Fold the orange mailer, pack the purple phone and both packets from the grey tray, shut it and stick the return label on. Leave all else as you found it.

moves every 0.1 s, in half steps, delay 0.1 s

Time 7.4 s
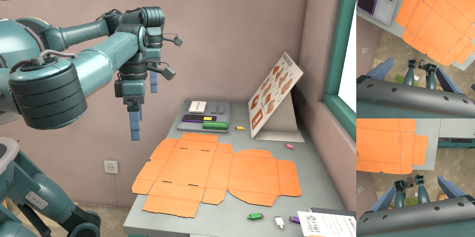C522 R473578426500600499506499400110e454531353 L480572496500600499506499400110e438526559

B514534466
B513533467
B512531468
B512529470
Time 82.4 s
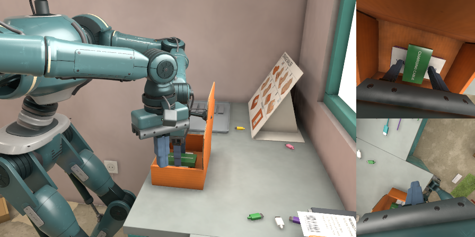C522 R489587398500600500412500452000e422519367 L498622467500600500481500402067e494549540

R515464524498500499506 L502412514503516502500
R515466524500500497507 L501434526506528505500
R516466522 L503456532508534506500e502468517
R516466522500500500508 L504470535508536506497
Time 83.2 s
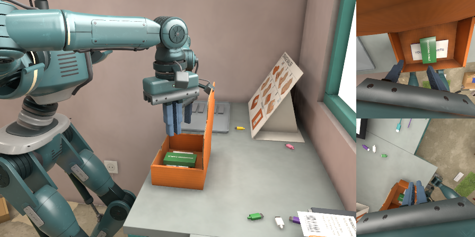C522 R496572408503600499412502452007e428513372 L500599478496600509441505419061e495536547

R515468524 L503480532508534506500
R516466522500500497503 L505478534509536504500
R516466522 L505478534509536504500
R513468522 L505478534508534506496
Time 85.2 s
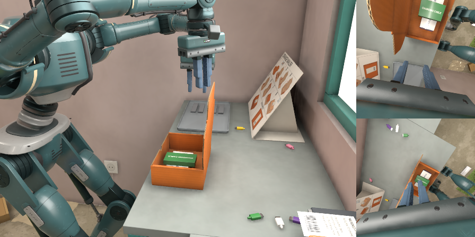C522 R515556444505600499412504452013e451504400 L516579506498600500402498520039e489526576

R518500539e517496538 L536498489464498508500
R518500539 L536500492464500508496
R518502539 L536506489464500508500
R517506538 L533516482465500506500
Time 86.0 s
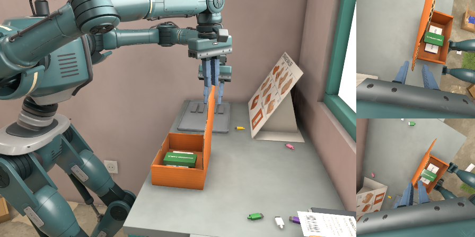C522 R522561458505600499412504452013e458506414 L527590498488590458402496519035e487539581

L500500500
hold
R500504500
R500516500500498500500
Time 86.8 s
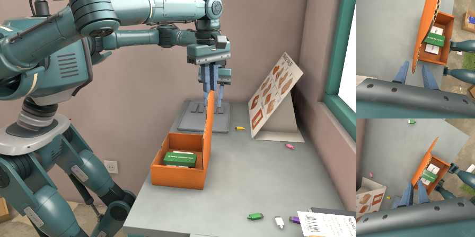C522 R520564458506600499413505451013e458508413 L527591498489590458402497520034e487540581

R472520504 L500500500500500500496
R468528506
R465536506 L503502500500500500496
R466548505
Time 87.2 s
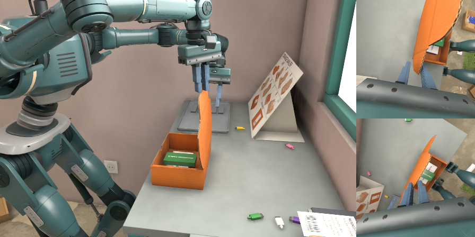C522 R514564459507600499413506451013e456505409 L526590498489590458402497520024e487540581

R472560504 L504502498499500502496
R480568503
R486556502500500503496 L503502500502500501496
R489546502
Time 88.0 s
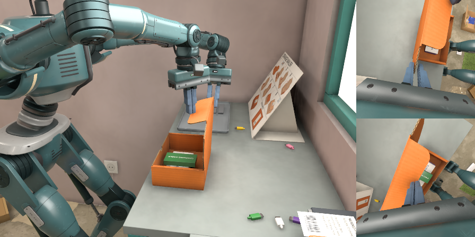C522 R508582461505600499413504451001e457511405 L527591498489590458402497519008e487540581

R508524496 L500500500500500500497
R505516496
R499508494502502501500
R476494479510510500500e477488460
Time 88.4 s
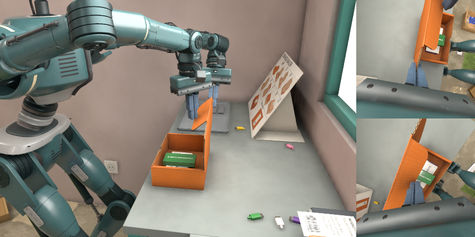C522 R509585460506600500413505451001e458513406 L527591498489590458402497519003e487540581

R453482462521520498500
R448478453526526499500
R455480449528526503500
R473486445529522504500
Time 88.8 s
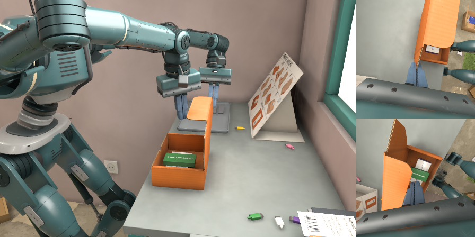C522 R500581453507599514407512466001e449511392 L527591498489590458402497519003e487540581

R487494440529520504500
R495498439531520506500
R500500440531520508500
R502500437530520507500
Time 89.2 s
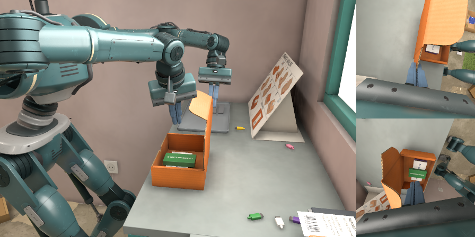C522 R497580440508593536402514484001e436518376 L527591498489590458402497519002e487540581

R502500437530520507500e450530463
R505502439530518507500
R512506444531518506500
R528518453532518507500
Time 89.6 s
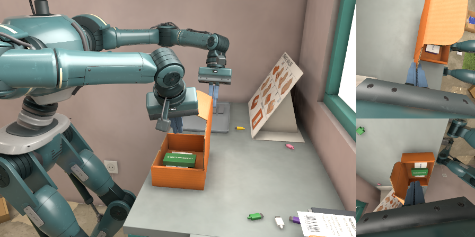C522 R498580426510583555401510502001e425525367 L527591498489590458402497519002e487540581

R546528462531516508500
R563540472531516508500
R568544483530514507500
R546528499518508503500
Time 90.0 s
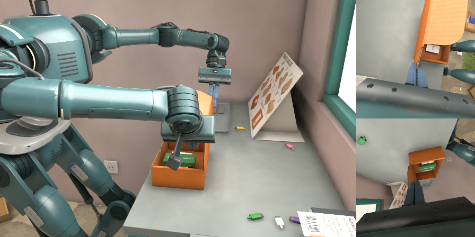C522 R509587419513568572401502516001e427535367 L527591498489590458402497519002e487540581

R519510512
R504500511500502500500
R499500504
R497500500500500500500
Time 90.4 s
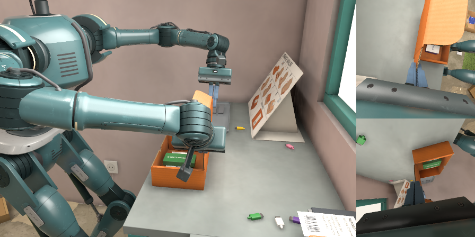C522 R513590420514564575402500519001e432539370 L527591498489590457402497519002e487540581

hold
R500500500
R505500504500498500500 L494500498500498500500
R506500509500496500500 L488500499500494500500
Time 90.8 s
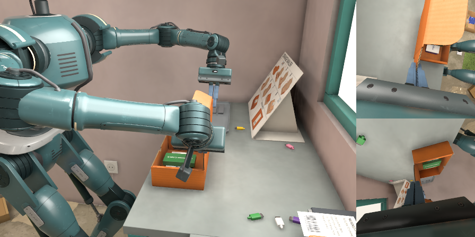C522 R513590420514564575402500518001e432539370 L527591498489590457402497519002e487540581

R503500512 L488500499500488500500
R499500514 L491500498500482500500
R491500516 L490500500502470501500
R483498520 L487500498502458501500
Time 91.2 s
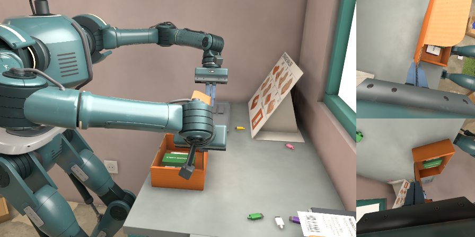C522 R514590422513564575401500517001e434540371 L525590498494590457400497507002e486539583

R475498524e486488489 L484500495500452500500
R470498527500498500497 L482502491501448498500
R470498533 L481502488502444501500
R476498535 L480502487502442501500
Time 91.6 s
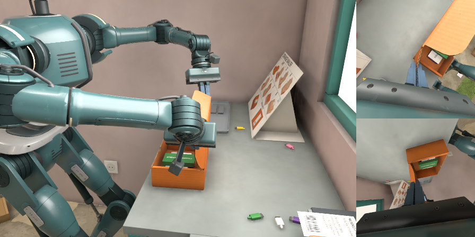C522 R508589426513565575401500517000e430538368 L521590498511590459405498470003e483538588

R483500532 L482502487502440501500
R490500530 L484502485502440501500
R494500528 L485502484503442500500
R496500525 L486502482501442498500e520486463
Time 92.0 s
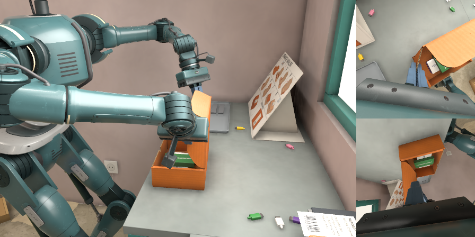C522 R504589432513565575401500517000e428537367 L517590495528591469428498431003e484536586

R492502521 L482504484499444492500e521494458
R484506521 L476508485498446483500e522500454
R481510518 L474510485494450478500
R478514516 L475514486492454474500
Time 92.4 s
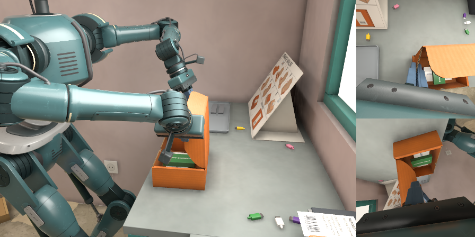C522 R502590437513565575401500516000e428537367 L513591492547587483463502407003e488534578

R475516514 L474518488488464469500
R470520510 L470522493488472463500
R470524507 L471526498490486460500
R470528507 L472530501492496457500
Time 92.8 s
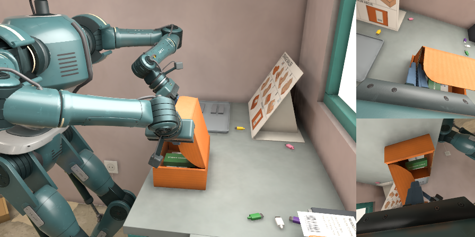C522 R496594439513565575401500517000e425538366 L507595491571570491488499401003e492540567

R471532506 L474532501494500458500e507542458
R475532504 L479532502493502462500e501542458
R480530503 L482530501495502466500e499542462
R485526504 L484528501496500469500e498542463
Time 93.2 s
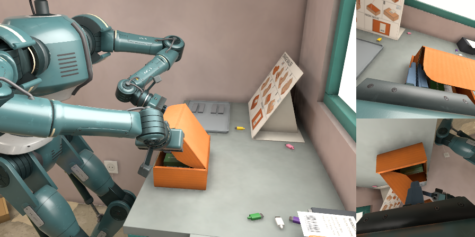C522 R490601440513565575401500517000e421540364 L502601491589544488488497401003e493550558

R488522503 L487524500498502476500
R493512500500500500528 L492518501500504483500e493532490
R494476481495498504500 L494512501502504491500e493524502
R496440465486496509540 L496508502502504497500e494516508
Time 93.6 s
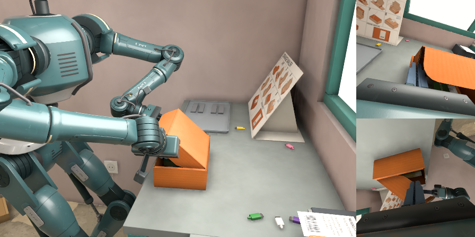C522 R488604440512565575401500516006e420542364 L500605492595527486486498401003e492558552

R503428470476492515540
R506438485466488522540
R512444494462488524540e562434537 L500504500
R513448500461488526540e565432546
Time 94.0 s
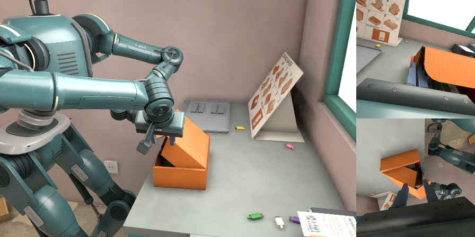C522 R488589435498580561401490511043e423532365 L499605492596525485485499401003e492560553

R512458514461488526540e573438559
R513472532462490524540
R514492558463494522534
R514510578466496522500
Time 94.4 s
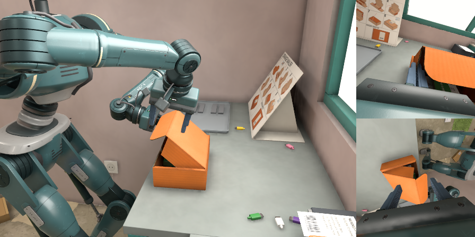C522 R491581439478591534404474509079e439518378 L499605492596525485485499401003e492560552

R515520586469496522500
R515524584473496520500
R513542567476498515500e556514602
R510558547483498510500
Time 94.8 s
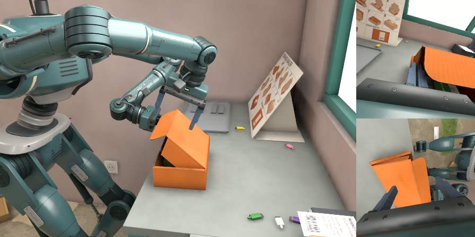C522 R495586457463592512409461513099e457516401 L499605492596525485485499401003e492560552

R505540524
R501514506499500502500
hold
R500500500
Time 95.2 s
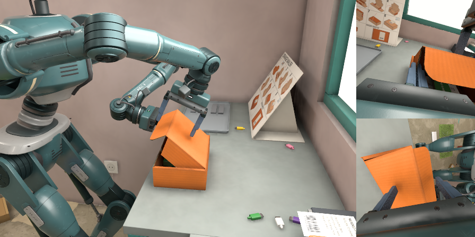C522 R495593462459591507410459515099e463520412 L499605492596525485485499401003e492560553

R502502501
R506512499501498496500
R510522497499494494500
R505518496500496500500
R500510500501498506497 L500504500499500502510
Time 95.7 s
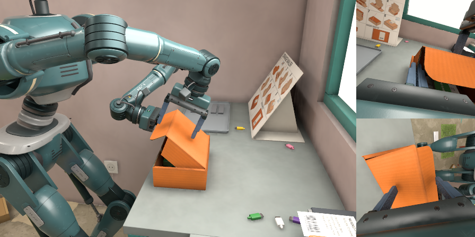C522 R496595461461592506409461513099e463521412 L499605492596525485485499401003e492560553

R497506500
R497504500500500500500 L496502499e497510508
R497506500499500494500 L479496502e475556536
R497506500499500494500 L461492506502500501500e450598560
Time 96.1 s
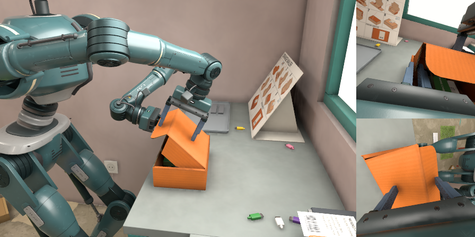C522 R496597461460591506410459513096e463523413 L499606492595526485484498401013e491561553

R497506500499500494500 L454490511e439602559
R499506502499500494496 L461490516500500503500e439582552
R499508502499500494500 L489500544504498518500e443544583
R499508502499500494494 L522510571508498533503e449502615
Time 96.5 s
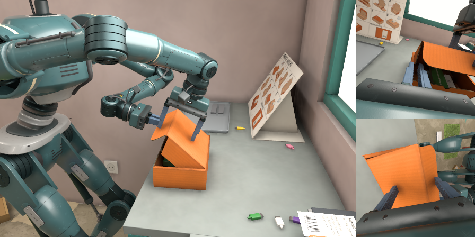C522 R496598461464593505408464513092e463521412 L490604494595528485485498401013e479581565

R500510500498500489500 L543504570508500543500e469462609
R500512500499500484493 L552494554507500548504e495434581
R501518498498500479500 L556486542508500549500e507426558
R498522499496500475494 L554484535507500550504e508428543
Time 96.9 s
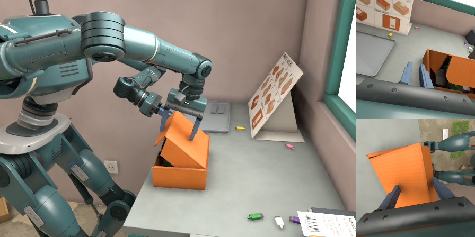C522 R496599461473596504405473513080e462519410 L498604508582556488486500401019e473574587

R500520500496500475500 L545484534507498550500
R498520499497500478500 L535484534507498550503
R498520499498502476500 L526482535506500552500
R498522499496500475500 L524482535506500552504
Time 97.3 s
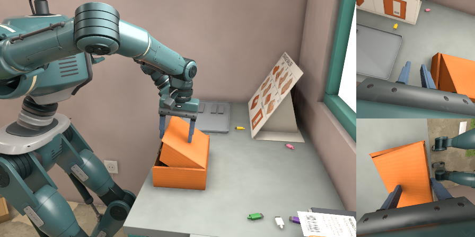C522 R496603462491600501401491514075e460515408 L509600515556582493486501401026e474561594

R497522500497500478500 L522480534506500552500
R497520500497500480500 L520480533504500548500
R497520500496500482500 L511488518503500530500
R496518499498500486511
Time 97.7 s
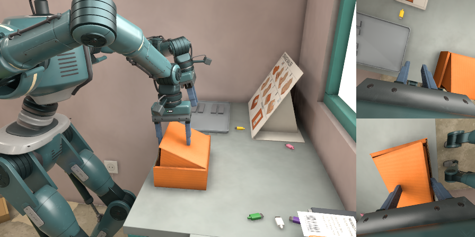C522 R495607462509600499401509514075e458511408 L514596523521598497486500401030e476555594

R490512500500500500500 L500500500
R487506500502500514516
R483506502502500517500
R486510502502500511500
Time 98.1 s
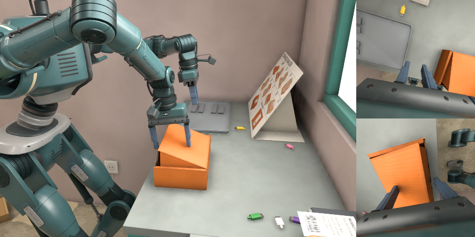C522 R493609462511599499402511514095e458511409 L514595524517598497486500401030e477554594

R487516500
R492520501500500503500
R493526500498500499500e507518500
R494528501498500496500e507522498
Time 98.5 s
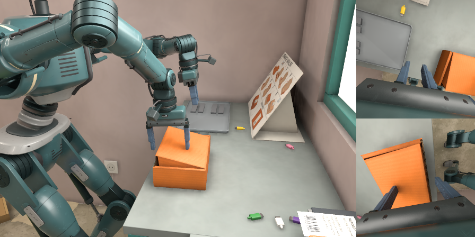C522 R492611462508600499401508514096e459512409 L515595524517598497486500401030e477554594

R496524499500500497500e505522494
R496520499e505524494
Re504518495
R496504499499498504494
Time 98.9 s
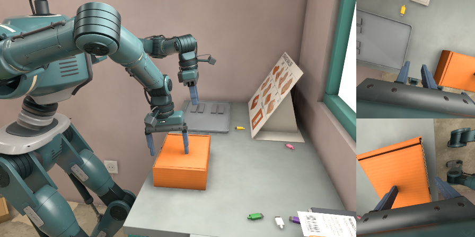C522 R491615462512599499402512514096e460516408 L514595524517598497486500401030e477554594

R496474495499492504500
R494442488499486504470
R497424478499486502500
R496426469497486500460
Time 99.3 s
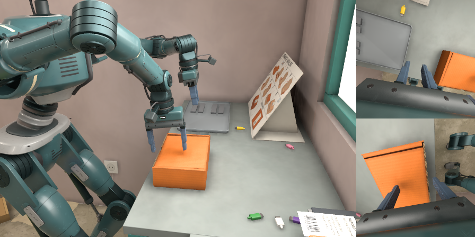C522 R491609461511599499401511508081e458514405 L515596524517598497486500401030e477554594

R496428465499486502460
R496436465499486502467
R497462478
R498488493
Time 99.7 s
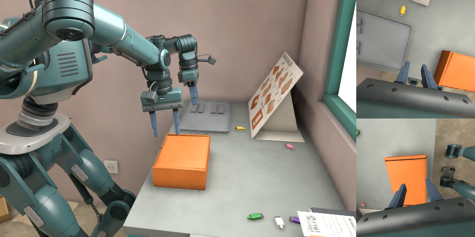C522 R490594453511599499401511497045e450506396 L515595524517598497486500401030e477554594

hold
hold
hold
R502502504503502500500e500496503
R506504512512510501500
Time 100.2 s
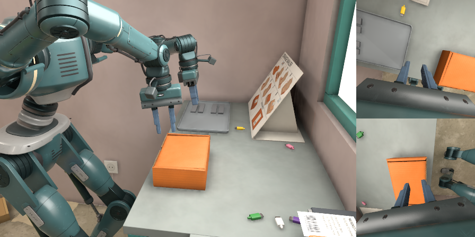C522 R490592453510599499401510497030e449506395 L515595524517598498486500401030e477554594

R509506522520520503500e500510493
R515506534532530504500e500516487
R524504541544540505500e499524482
R536500545552550507500e496532475
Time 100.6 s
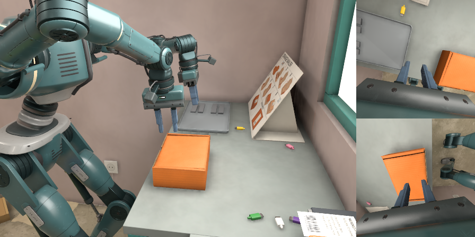C522 R492593457509599512401508512030e449507394 L515595524517598497486500401030e477554594

R552494544558560509500e494538471
R570486537566570509500e493542470
R587478517572580511500e490546467
R603472492573586512500e486548465
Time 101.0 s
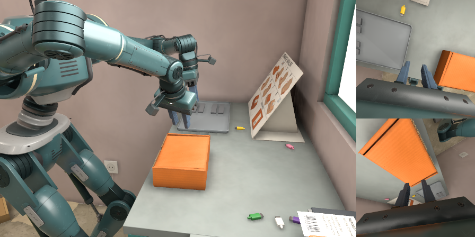C522 R503592467518586548417487554030e448515388 L515595524517598497486500401030e477554594

R617470460575592513500e484550465
R623474425576596512500
R620482390573598509500
R609490357570596507500
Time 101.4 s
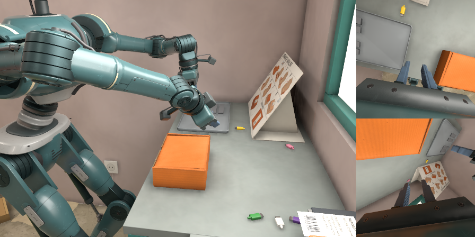C522 R527586459552556565469442575030e445526381 L515595524518598497486500401030e477554594

R592502334565594503500
R569514317559592501500
R543522312551586498500e476534479
R518526322542576497500e474530481
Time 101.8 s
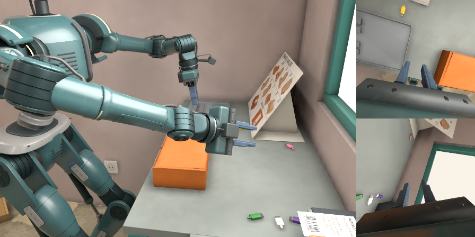C522 R548586424588532534517411542030e439536375 L515595524517598497486500401030e477554594

R501528341534566495500e481526486
R491526366526554495500e481516488
R487522398518542496500e486512492
R489512432511530496500e491510496
